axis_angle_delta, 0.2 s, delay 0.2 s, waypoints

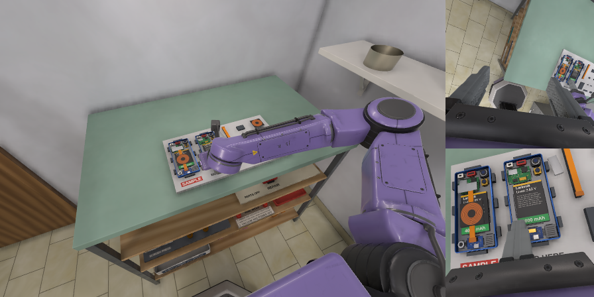R 506 -140 37, 62 1 -78, 1 -100 0, 0. L 504 339 385, 28 -18 -94, 17 -96 23, 94. Base. Head -22 48. Camera 120 -29 530, 62 -25 -74, -37 -93 0

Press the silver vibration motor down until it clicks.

right position: 1.5 -1.7 2.0; rotation: -0.28 0.95 -0.09 1.0
left position: 0.2 0.0 0.0; rotation: 0.16 0.96 -0.23 0.2
base: 0.0 0.0 0.0
head: 0.1 0.0
